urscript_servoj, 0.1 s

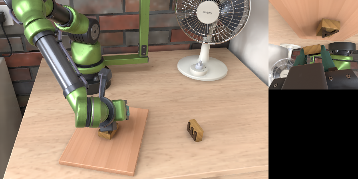R joints 31 53 46 95 -37 107 -8, 303 85 86, -72 33 -61, -24 -94 -23, 39. Camera 866 42 538, -82 13 -56, 15 99 1
servoj([0.5327, 0.9178, 0.8054, 1.6549, -0.6542, 1.8701, -0.1390])
rq_move(150)

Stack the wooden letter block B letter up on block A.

servoj([0.5349, 0.9688, 0.7146, 1.5775, -0.6575, 1.9926, -0.0718])
rq_move(255)
